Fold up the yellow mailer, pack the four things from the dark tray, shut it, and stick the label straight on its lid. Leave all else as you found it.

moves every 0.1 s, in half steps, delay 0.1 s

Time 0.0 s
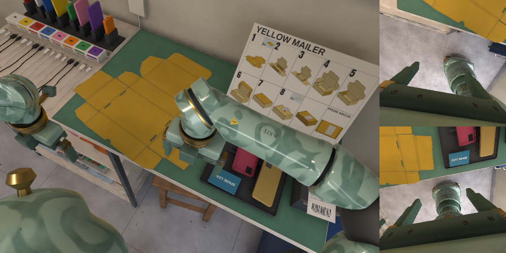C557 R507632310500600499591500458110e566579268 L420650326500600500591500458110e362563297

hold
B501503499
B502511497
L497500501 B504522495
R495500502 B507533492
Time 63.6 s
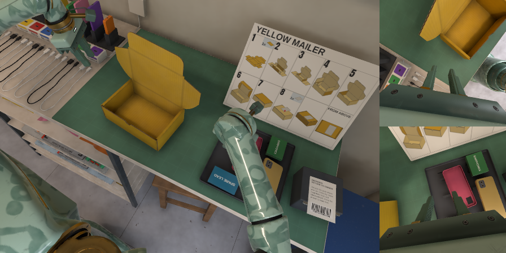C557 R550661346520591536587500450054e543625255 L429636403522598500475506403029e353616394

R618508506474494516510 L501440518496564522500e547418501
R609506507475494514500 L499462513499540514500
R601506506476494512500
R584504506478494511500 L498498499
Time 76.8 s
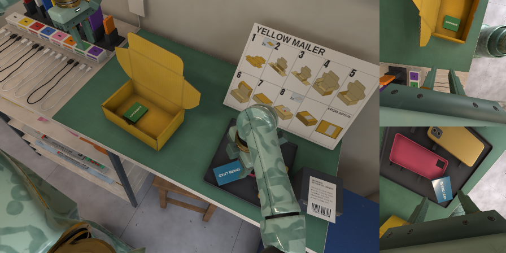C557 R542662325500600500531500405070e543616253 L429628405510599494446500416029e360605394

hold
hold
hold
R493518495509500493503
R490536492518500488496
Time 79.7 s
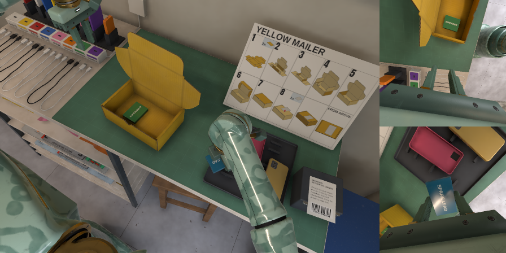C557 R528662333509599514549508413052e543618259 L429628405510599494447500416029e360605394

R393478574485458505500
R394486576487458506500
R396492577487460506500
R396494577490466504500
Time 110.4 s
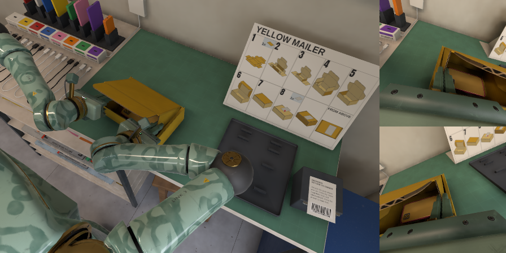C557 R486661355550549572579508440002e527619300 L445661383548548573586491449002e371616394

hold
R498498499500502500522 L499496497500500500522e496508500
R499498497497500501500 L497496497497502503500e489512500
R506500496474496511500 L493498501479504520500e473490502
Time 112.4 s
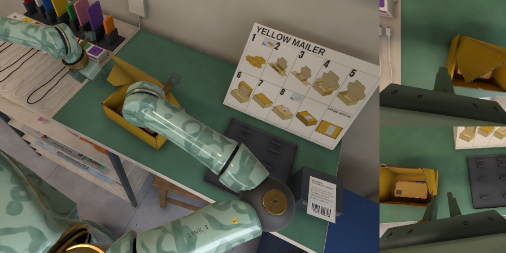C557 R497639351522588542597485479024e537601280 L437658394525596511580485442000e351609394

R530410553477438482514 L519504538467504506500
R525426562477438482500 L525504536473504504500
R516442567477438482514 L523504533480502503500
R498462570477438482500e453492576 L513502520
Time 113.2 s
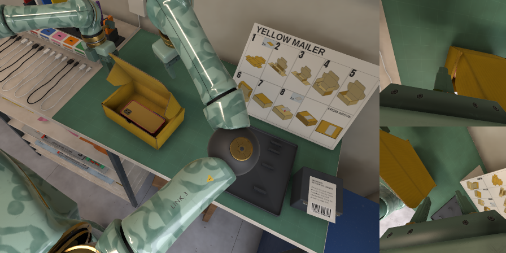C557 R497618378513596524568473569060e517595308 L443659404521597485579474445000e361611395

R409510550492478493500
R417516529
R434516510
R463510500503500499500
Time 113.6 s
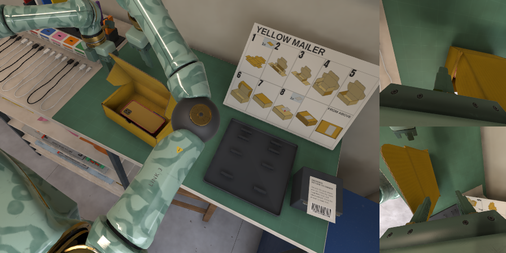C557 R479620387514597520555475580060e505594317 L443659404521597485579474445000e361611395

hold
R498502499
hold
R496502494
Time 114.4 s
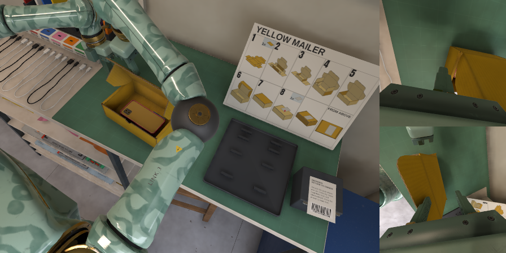C557 R471626379515596522555474579059e509596315 L443659404521597485579474445000e361611394

R467564452 L512506492507500509500
R470568458 L526508484514500519500
R474566462500500500500 L532506478517500522500
R478564468 L528506479515500521500
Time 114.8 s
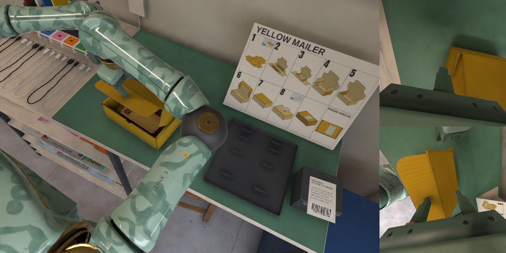C557 R465639370515597521555474579060e512602314 L446661402513599492581485443000e370608394

R487540480e504530501 L516504487509500514500
R495514491e502516501
hold
hold
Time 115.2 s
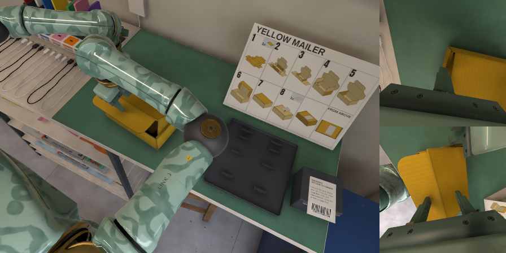C557 R462646366515597522555474579060e513606314 L449662400504600497582495443000e375606393

L501498498
hold
hold
hold
L500508496
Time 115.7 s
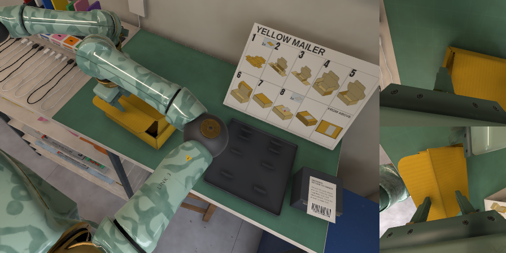C557 R462646366515597521555474579060e513606314 L449662400504600497582495443000e375606393

R499504497 L500516494
R494522493 L500518494
R492542488500500500510 L501518498
R489554485 L500520500
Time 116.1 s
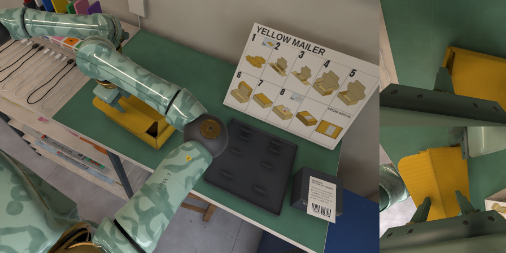C557 R462649365515597521555474579065e513608314 L449665399504600497582495443000e375608393

R490554483 L500520500
R494534489 L500520500
R499512497
hold
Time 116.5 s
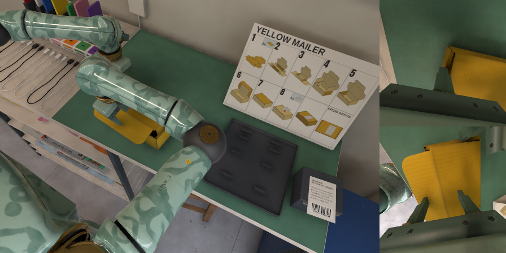C557 R460657363515597522555474579070e514613314 L449665399505600497582494443000e375609393

hold
R497524497501500498500 L498524499
R496544494503500497508e500536500 L498526499
R499546497509500495500
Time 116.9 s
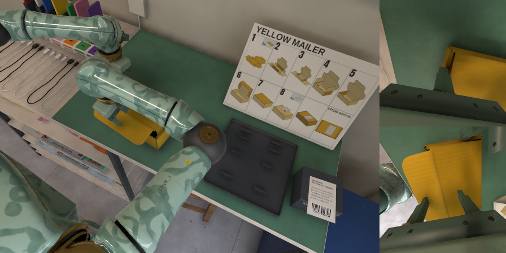C557 R459661362515596522555473579070e513617314 L449666399505600497582494443000e375609393

R503534503511500494507
R508520512513500490500
R513512520513500488507
R516506524514500491500
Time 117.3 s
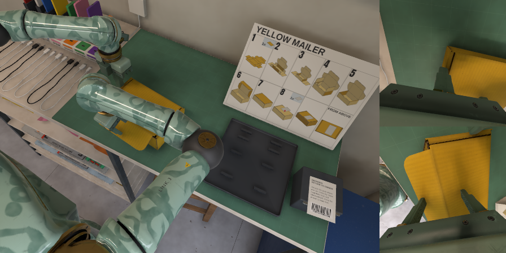C557 R460667363521593530553464576092e513621314 L450666399505600497582494443000e375609393

R516502524512500492500
R516494524509500495500
R516488524
R514478519500500500497 L498526499
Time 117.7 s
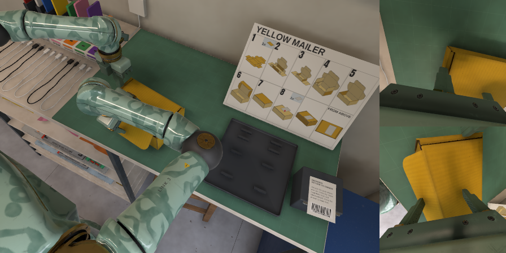C557 R462667366524590535551457574093e513621314 L450666399506600497582494443000e375609393

R512470518495502502489
R511466515494502504500
R509466514491502507492
R508472512488500508500e499488502
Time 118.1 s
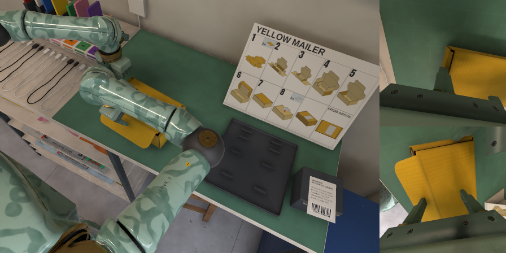C557 R464660369522592531553462576074e514616314 L450666399506600498582494443000e375609393

R507474514488500508493
R509482514491500507500
R511486515491500507500
R508498512491500507500
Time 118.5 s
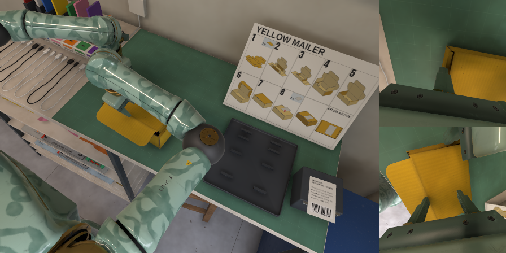C557 R466656371516596524555471579067e513615314 L450666399506600497582494443000e375609393

R506508511491500507500
R504518506491500505500
R501524503492500503508
R497524497494500504500
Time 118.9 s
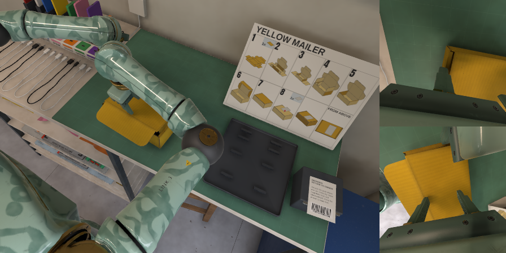C557 R467658373512598517556479580067e513617315 L450666399506600497582494443000e375609393

R493522491494500504500
R488518482493500506500
R483514478491500507500
R484516476491500507500
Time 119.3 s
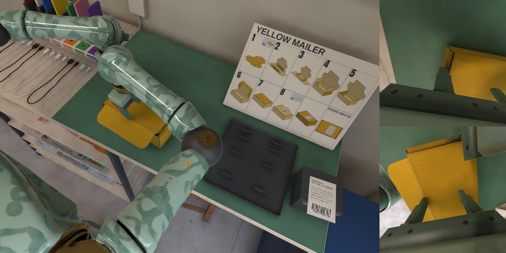C557 R465662370508599512556485581075e513619314 L450666399506600497582494443000e375609393

R484518476491500505500
R487520480
R489520485497500501500
R494520493
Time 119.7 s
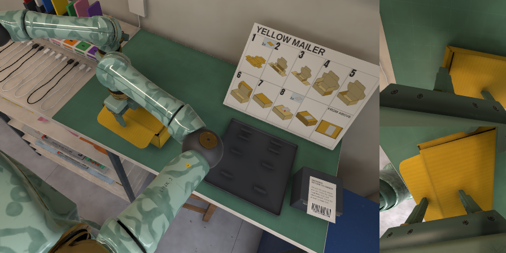C557 R462665365505600508557490582076e513621314 L450666399506600497582494443000e375609393

R497518497
R498520499
R498520499
R498520499
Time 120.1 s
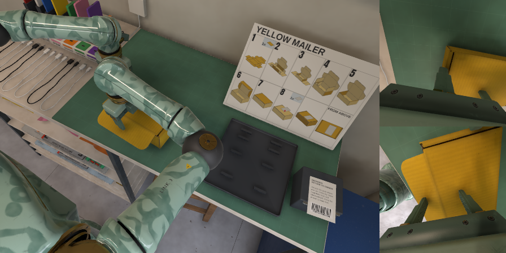C557 R461666365506599510557488582076e513621314 L450666399506600498582494443000e375609393

hold
hold
R496508490509496495500e504510495 L498528499
R493498484521494485504e507502494 L498530499
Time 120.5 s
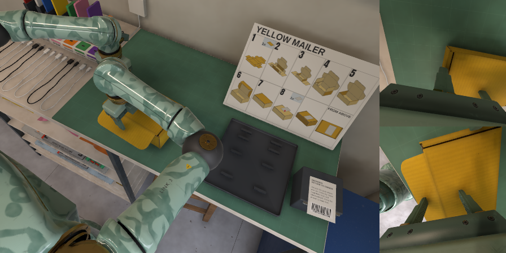C557 R461667364509599514556484582076e514622313 L450666399506600497582494443000e375609393

R500502496527494481500
R508508512526498483512
R512508520523500485500
R513502522518500488504
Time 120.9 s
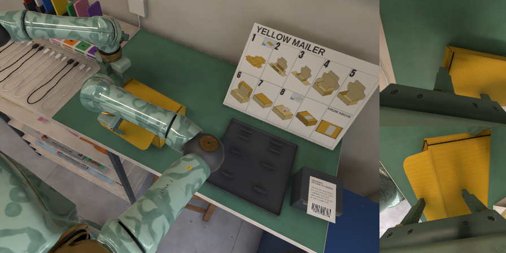C557 R462667364521592532550462577090e514623313 L450666399506600497582494443000e375609393

R515494523512500492500
R513490520505500498495
R512480518500500500500
R512468518495500502494
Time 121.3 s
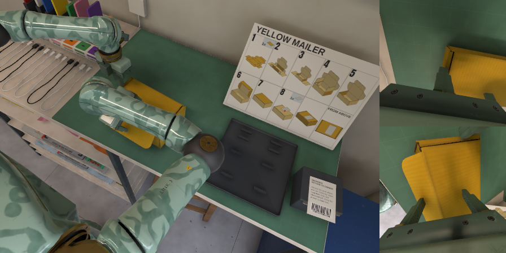C557 R463665367523590536549457576090e514622313 L450666399506600498582494443000e375609393

R510462517491500505500
R510462517491502507493
R509464516491502507500
R509470516491500505494
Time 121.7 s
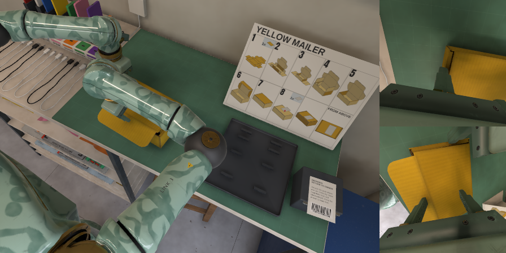C557 R465657370519594530551465578078e514616313 L450666399506600497582494443000e375609393

R509480514494500504500
R508490512495500502500
R505496509
hold
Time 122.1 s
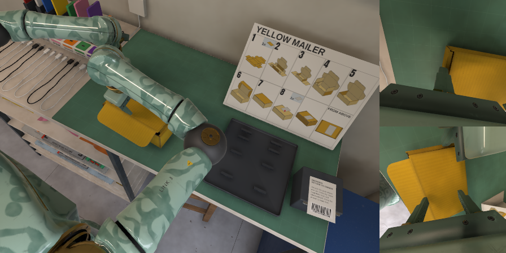C557 R467654372517595526552469580072e514614314 L450666399506600497582494443000e375609393

hold
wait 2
R502502505e500510500
R504504506
hold
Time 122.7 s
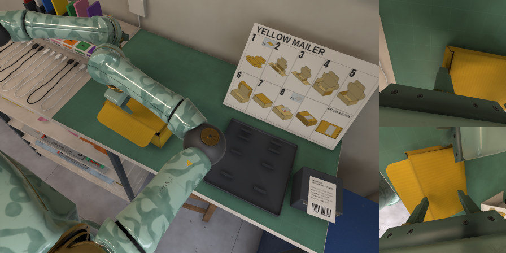C557 R467654373517595526551469580072e514615314 L450666399506600497582494443000e375609393

hold
hold
R485496479505500498519
R470490456509500495534
R467498448511500494500
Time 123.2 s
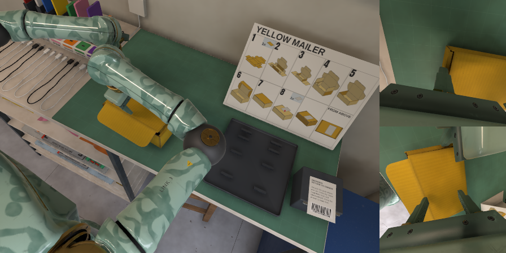C557 R465653369518594529551466579095e514612313 L450666399506600497582494443000e375609393

R471516454509498493500
R475534464509498495500
R482546476506500496500e496526505
R494550493
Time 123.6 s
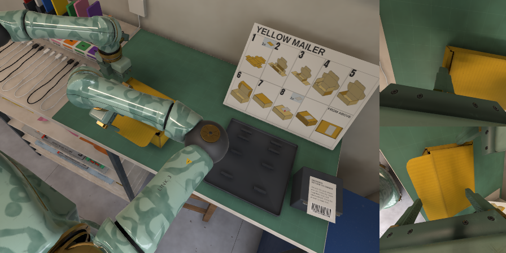C557 R459657360522591536549458576106e514613314 L450666399506600497582494443000e375609393

R505542509
R512520518
R513500520
R513488520
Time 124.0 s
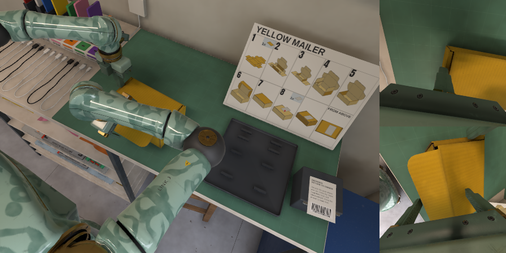C557 R460664361523590536549457576106e514618314 L450666399506600497582494443000e375609393

R513482520
R515482523
R516486524
R517488526
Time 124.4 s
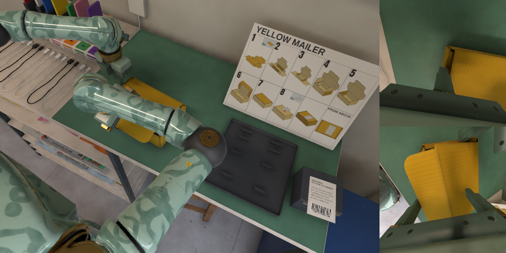C557 R462660365522591535549458577106e515616313 L450666399506600497582494443000e375609393

R519490527
R519492529
R519496529501500498500e500512500
R519498529
